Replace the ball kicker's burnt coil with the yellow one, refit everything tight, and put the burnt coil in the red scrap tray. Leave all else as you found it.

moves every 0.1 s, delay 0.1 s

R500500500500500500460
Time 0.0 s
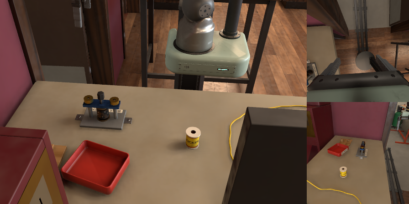C539 R439603492489599512509489599110e522512519

R503502490498507501460
R507504476495518502460
R509505469492531502478
R509505469489543503500
R508505472488549502500
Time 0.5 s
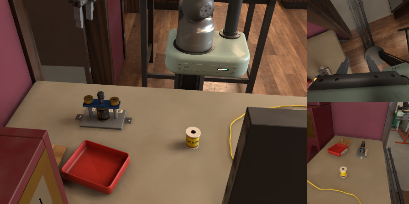C539 R442605480490599505552501586052e522512517

R508505473487550500500
R507505474487550499500
R507504475487551498500
R508504475487551496500
R508505474487550494500
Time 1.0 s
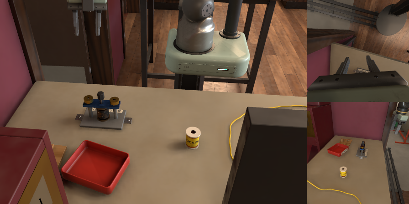C539 R446608466490599490599510504052e522512516

R507505473487550492500
R507504473487550491500
R508504474487550489500
R508504474487549488500
R507505474487548486500
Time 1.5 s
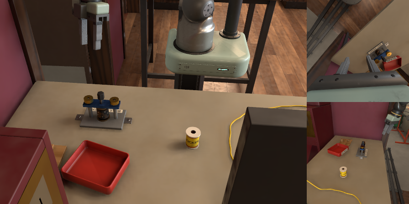C539 R450610451491596475560485421052e521513513

R507505474487548484500
R507504475488548483500
R507504475488548482500
R507504476489547480500
R507504477489546478500
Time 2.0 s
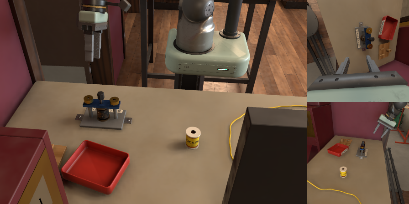C539 R454612438492592461476460411052e520513510

R507504477489545477500
R507505476489545476500
R507505474489544475500
R508505473489543474500e493503492
R509508472490536476500
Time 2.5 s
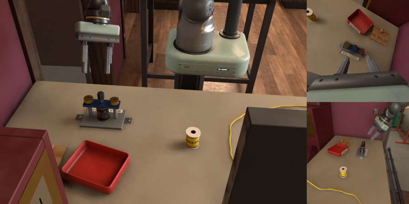C539 R458615423494584447403482482052e517515505

R509511470493527482500
R507510476496516489500
R503505489498506496500
R500501499
hold
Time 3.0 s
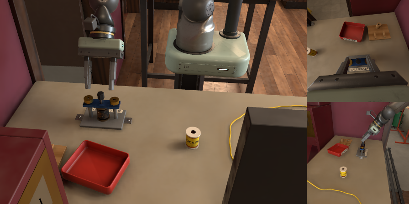C539 R461619414494581442400500510052e515517500

R500501500
hold
hold
R500499500500502500500
R499500500500513500500
R499501501500525500500
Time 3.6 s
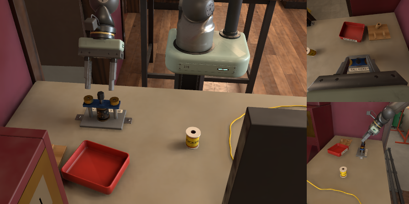C539 R461619413494581442401500511052e515517500

R500501501500528500500
R499501501500526500500
R498503500500520500474
R500508500
R500512500500503500500
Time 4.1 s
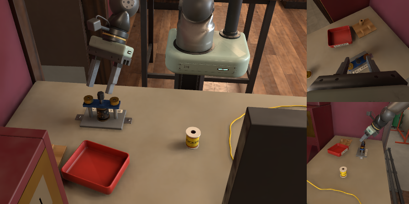C539 R460620414469581451415500553040e525516496

R499513501
R500512500
R500509500
R500505500500499500474
hold
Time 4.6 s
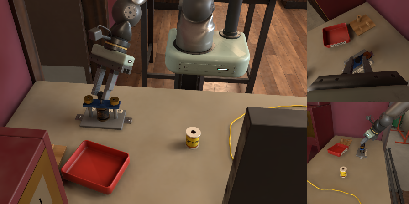C539 R460626414468581451417500555026e522517494

R500500500500500500500
hold
hold
hold
R500488501
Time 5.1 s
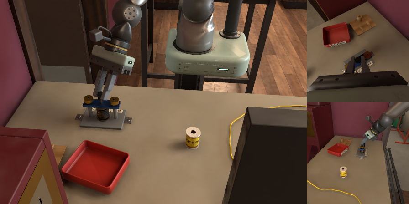C539 R460627414468581451416500555017e521517494

R500475500
R500467500
R498464498
R493459491500498500500
R485458480500497500500e498500501
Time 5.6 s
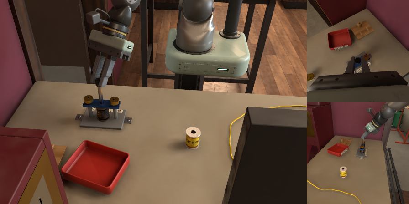C539 R460613414468581451416500555017e529515498

R475469468500496500500
R468483459500495500500
R465498454500494500500
R464508454499494500500
R465515455499494500500
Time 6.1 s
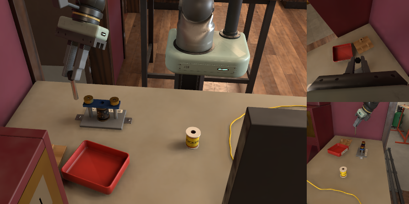C539 R444600393474582449411500546017e518524481

R466520456499494501500
R467526457499494501500
R469530461499495500500
R477531471499497500500
R485528481
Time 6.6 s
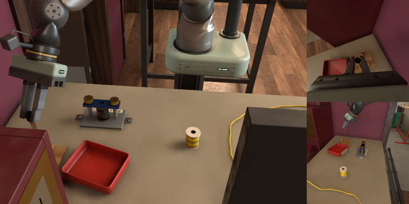C539 R426614370479582447407500537017e500545462

R493517490
R498507497
hold
R500501501500499500500
hold
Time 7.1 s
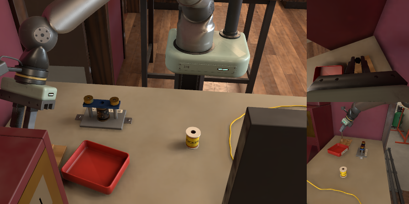C539 R423620367479581446407500536017e498549460

R500500500
hold
hold
R499503501
R499507501
R499510500
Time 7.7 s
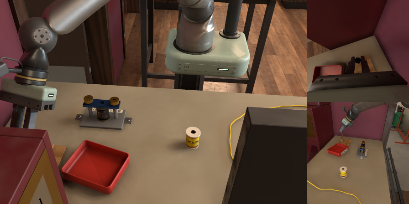C539 R423621367480581446406500535017e498549460

R500511500
R500512500
R500512500
R500509500
R500505500
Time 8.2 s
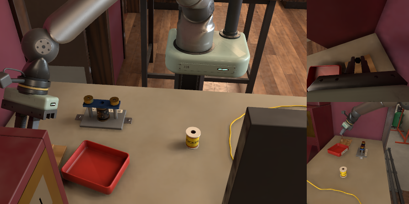C539 R423628367480581446406500535017e497551459

R500502500
hold
hold
R500501500500500500517
hold
hold
